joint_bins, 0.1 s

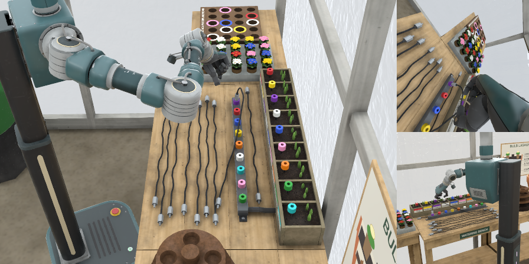R joints 76 48 -87 112 50 -64 3, 556 -113 186, 30 -40 -87, 54 82 -19, 15, tips 18 26 106, 17 68 108, 7 43 75, -10 40 66, -21 40 59. Torso joints 763. Base. Camera -40 -1353 1192, 28 69 -67, 92 -40 -3

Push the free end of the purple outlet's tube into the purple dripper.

131 138 129 123 163 128 86 39 128 128 128 128 128 128 128 128 128 128 128 128 128 128 128 128 128 128 128
